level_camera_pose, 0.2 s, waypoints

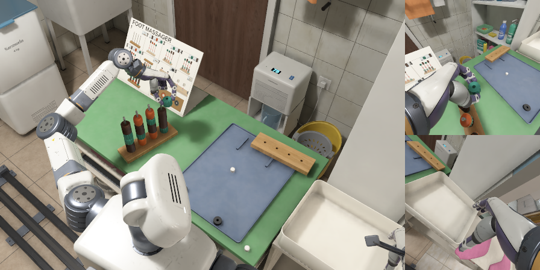R 485 914 371, 0 100 0, 48 0 88, 96, tips 15 -12 123, 21 106 124, 4 106 125, -13 107 122, -28 104 102. L -128 939 972, 29 86 -42, -83 0 -56, 29, tips 15 -24 124, 24 -68 125, 7 -68 125, -10 -43 56, -22 -42 51. Base. Camera 1186, 0 76 65, 100 0 0
R621729343500600500548500588096t500500500i500500500m500500500r500500500l500500500 L468735493529586458417500444029t500500500i500500500m500500500r500500500l500500500 B500500500

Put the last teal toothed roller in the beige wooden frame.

L461733502528587459417500444015t501487497i499505499m500507498r499501500l501500500
